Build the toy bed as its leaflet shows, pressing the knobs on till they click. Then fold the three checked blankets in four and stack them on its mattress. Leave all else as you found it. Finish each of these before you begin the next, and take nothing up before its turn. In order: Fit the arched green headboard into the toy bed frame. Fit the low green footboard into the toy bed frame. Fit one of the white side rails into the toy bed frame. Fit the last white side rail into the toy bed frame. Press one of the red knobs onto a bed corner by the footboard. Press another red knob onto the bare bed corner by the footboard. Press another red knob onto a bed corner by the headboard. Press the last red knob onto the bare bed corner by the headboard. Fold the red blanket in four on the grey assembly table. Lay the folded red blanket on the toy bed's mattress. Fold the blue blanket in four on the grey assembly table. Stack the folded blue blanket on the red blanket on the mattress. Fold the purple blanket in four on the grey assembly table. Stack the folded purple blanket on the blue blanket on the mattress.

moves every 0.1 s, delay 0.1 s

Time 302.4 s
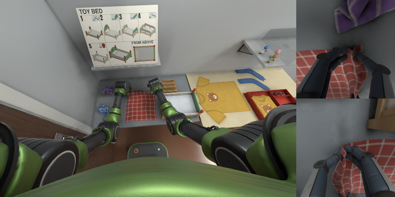C562 R511720381500600495514495401000t500490647i512505648m488505648e542647286 L455720376499600496518504598021t500535646i512496647m488499647e448650275

Rt500523488i500481491m500482491 Lt500481495i500511494m500512493
Rt500524487i500479490m500481490 Lt500476493i500515493m500515492
Lt500481494m500512493
Ri500480490 Lt500487496i500510496m500508496
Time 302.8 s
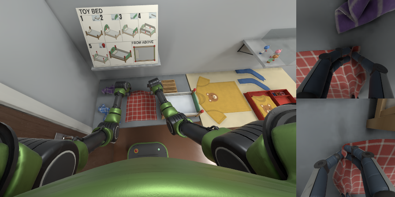C562 R511721381500600495514495401000t500492646i512504647m488504647e542647286 L455721375499600495518505598000t500522642i512505643m488507642e448650275

Li500509496
Lt500488496
hold
R501499500501500498500 L501498499501500499500t500487496
R501498500502500497500 L501495498502500497500
R500495499503500494500 L500492496503501495500
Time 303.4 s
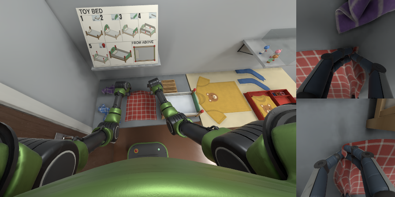C562 R511721381501600495514495401000t500492646i512504647m488504647e542647286 L455721375500600495518505598000t500520642i512507643m488507643e448650275

R499493497505500492500 L499488495504501494500
R499490496506500490500 L499483492505501493500t500487495
R498488495507499489500 L499481489506501492500
R499487495507499488500 L499480485507502491500
